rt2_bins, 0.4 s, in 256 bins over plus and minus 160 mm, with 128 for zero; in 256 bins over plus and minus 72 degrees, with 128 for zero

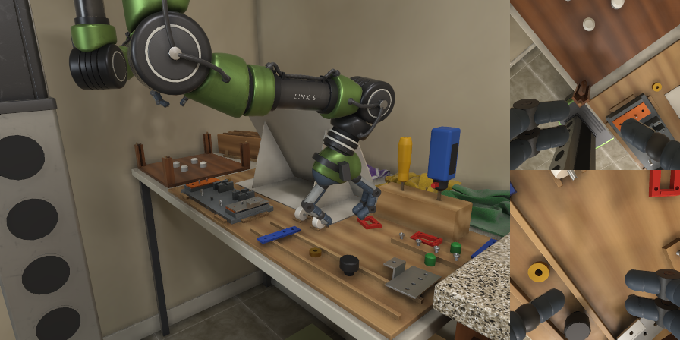R 377 -273 76, 17 -5 -98, 89 -42 17, 47, tips 0 -33 129, 12 32 131, -12 31 131. L 327 423 264, 0 0 -100, 75 -66 0, 40, tips 0 29 129, 12 -28 131, -12 -28 131. Base. Camera -106 -692 366, 53 80 -28, 82 -57 -5

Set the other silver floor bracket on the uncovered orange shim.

0 145 68 128 131 134 78 159 128 128 128 128 128 128 128 128 128 128 128 128 128 128 128 175 128 128 128 128 128 128 128 128 128 128 128 128
